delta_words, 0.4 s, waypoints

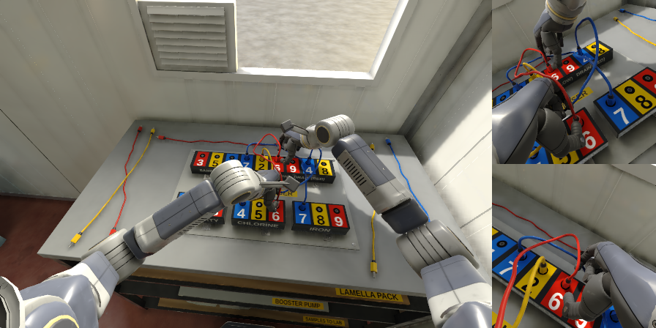R 114 517 517, -34 94 -2, -8 0 100, 26, tips 15 20 115, 16 76 115, 6 45 70, -10 41 62, -21 40 57. L 86 517 340, 33 94 -10, -27 0 -96, 11, tips 17 -29 107, 17 -66 107, 7 -43 72, -10 -40 64, -22 -39 56. Base. Camera 1387, 0 73 68, 100 0 0

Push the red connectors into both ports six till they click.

R right 7 up 12 tipaway 0 open 14t499490500i499509500m501499504r500500502l500500503 L left 12 up 28 away 4 tipaway 0 open 7t500504500i500495501m499500502r500500502l501500502 B500500500
